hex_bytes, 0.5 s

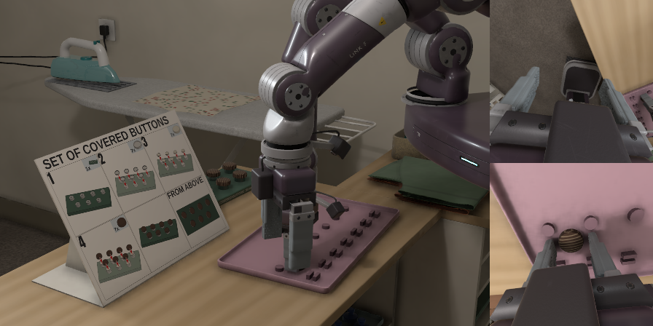R 109 700 1413, 1 100 0, 46 -1 89, 51. L 57 464 985, 0 100 0, -33 0 95, 94. Base. Camera 1503, 0 33 94, 100 0 0

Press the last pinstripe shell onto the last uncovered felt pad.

80780882C800800800741800800800800800800000800800800
